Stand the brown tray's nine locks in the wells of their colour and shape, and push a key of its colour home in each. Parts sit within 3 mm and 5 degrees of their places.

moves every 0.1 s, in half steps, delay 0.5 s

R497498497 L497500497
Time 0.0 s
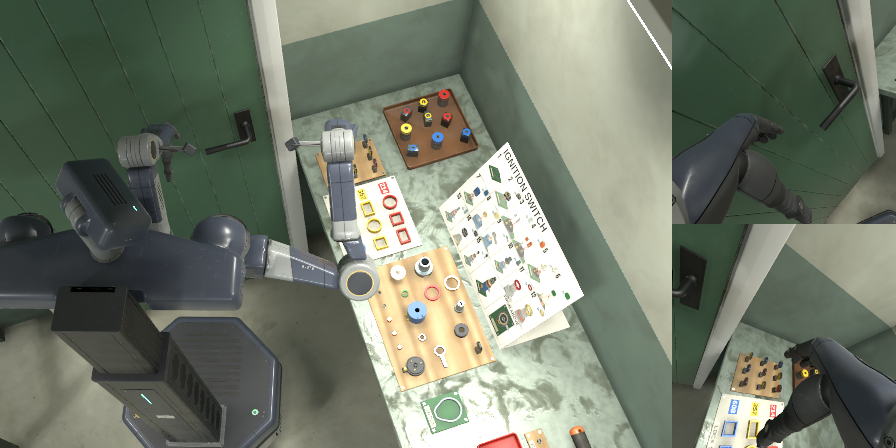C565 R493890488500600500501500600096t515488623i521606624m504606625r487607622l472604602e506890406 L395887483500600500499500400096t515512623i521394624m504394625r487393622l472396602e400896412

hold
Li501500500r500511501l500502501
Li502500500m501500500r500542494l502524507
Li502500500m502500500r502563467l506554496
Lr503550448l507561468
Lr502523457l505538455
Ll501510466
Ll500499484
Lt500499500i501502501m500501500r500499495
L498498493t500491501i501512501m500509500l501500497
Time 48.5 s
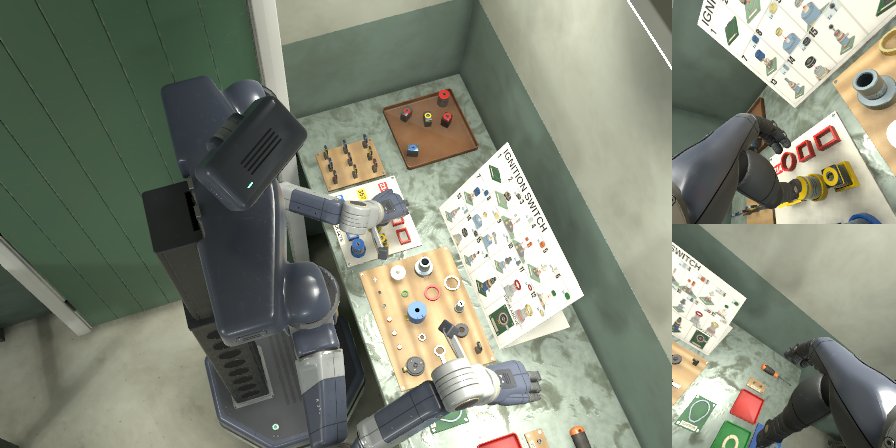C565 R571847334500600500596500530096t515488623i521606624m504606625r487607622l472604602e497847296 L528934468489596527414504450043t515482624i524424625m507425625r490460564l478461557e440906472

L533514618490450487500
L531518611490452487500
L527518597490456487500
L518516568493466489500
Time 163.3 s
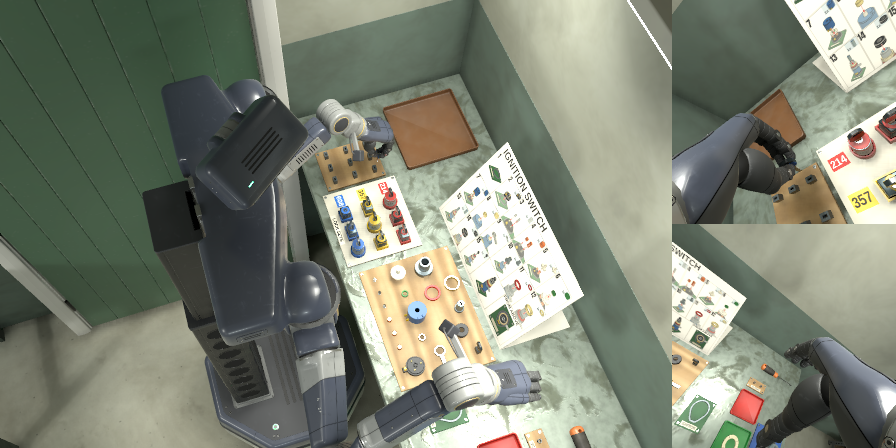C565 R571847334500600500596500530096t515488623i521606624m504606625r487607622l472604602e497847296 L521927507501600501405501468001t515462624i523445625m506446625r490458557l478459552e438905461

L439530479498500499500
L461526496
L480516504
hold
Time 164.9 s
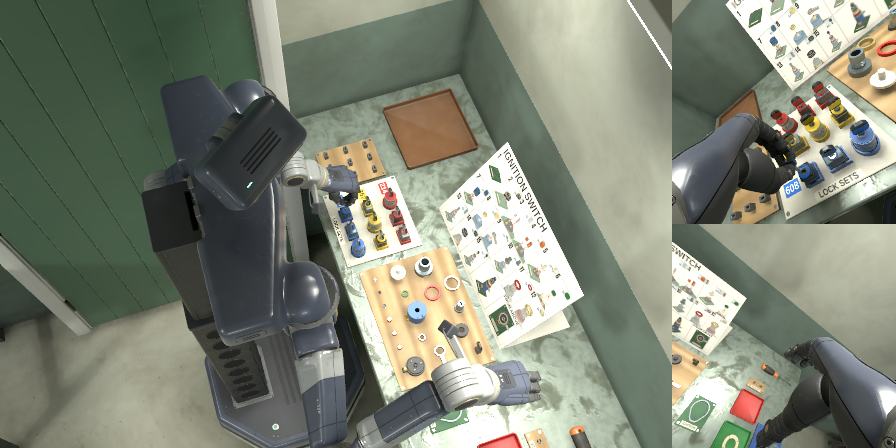C565 R571847334500600500596500530096t515488623i521606624m504606625r487607622l472604602e497847296 L499933476504600500405504470001t515462624i523445625m506446625r490458556l478458551e396880454

hold
L499510502
L499518502
L497522503
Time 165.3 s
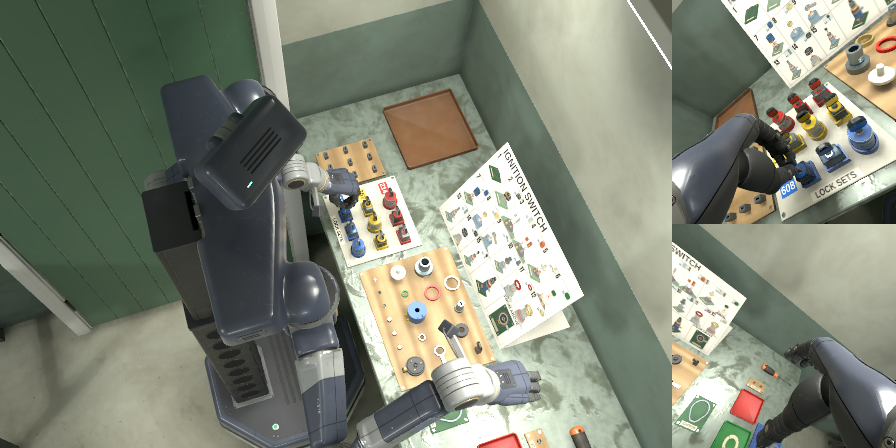C565 R571847334500600500596500530096t515488623i521606624m504606625r487607622l472604602e497847296 L499936476504600500405504470001t515462624i523445625m506446625r490457556l478458551e396880454

L497520503
L497516500
L499510502
L497504503500500500500
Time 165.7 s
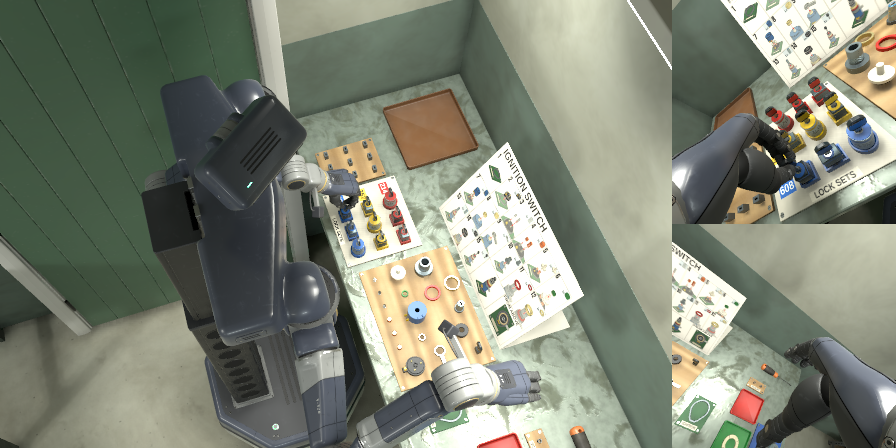C565 R571847334500600500596500530096t515488623i521606624m504606625r487607622l472604602e497847296 L500938476504600500405504470001t514462624i523446625m506446625r490457556l478458551e396881454

L496500502
hold
hold
hold
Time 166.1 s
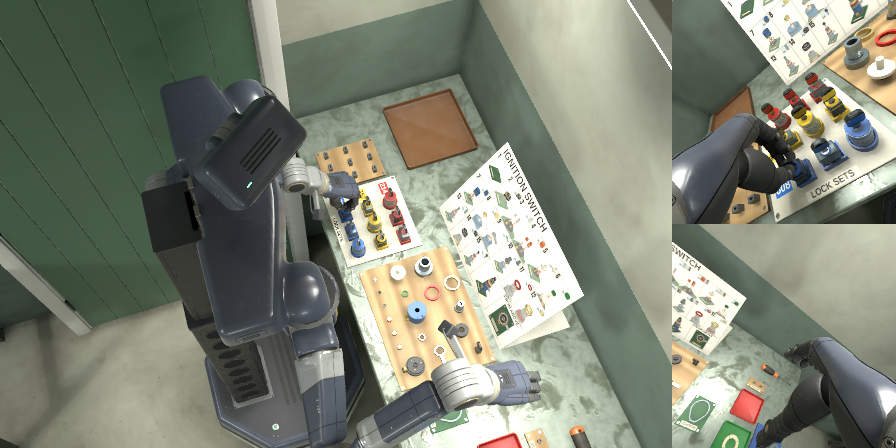C565 R571847334500600500596500530096t515488623i521606624m504606625r487607622l472604602e497847296 L500940476505600500405505470001t514462624i523446625m506446625r490457556l478458551e396881454

L499500502t500492497i499504498m500503499
L499498502t500497499i500501499m500501499
Lt500501500i500499500m500499500
L499498502t500502500i500498500m500498500
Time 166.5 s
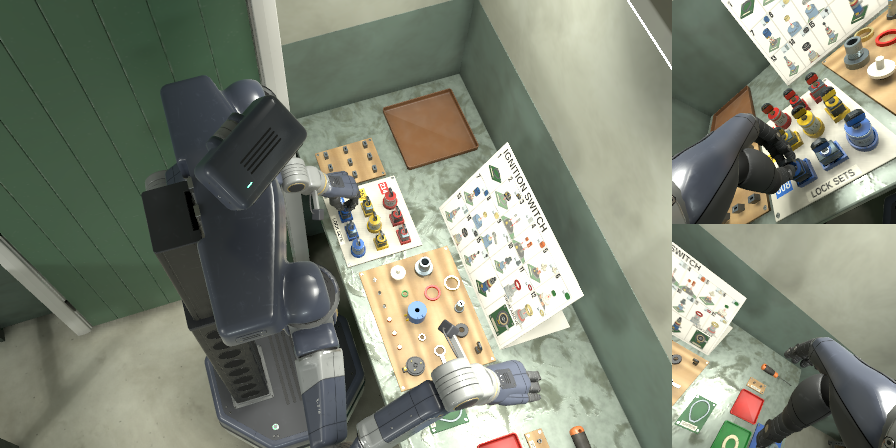C565 R571847334500600500596500530096t515488623i521606624m504606625r487607622l472604602e497847296 L500940476505600500405505470001t514462624i523446625m506446625r490457556l478458551e396881454

L499496502t500503500i500497500m500497500
L499492502t500504500i500496500m500496500
L499482502t501511500i500488500m500488500r500502504l500502504
L497470503t501519500i500482500m500481500r500501503l500501503
L496458507500502500500t501523500i500479500m500480500r500502507l501502506
L499448517500506500500t500516500i500483500m500483500l500500503
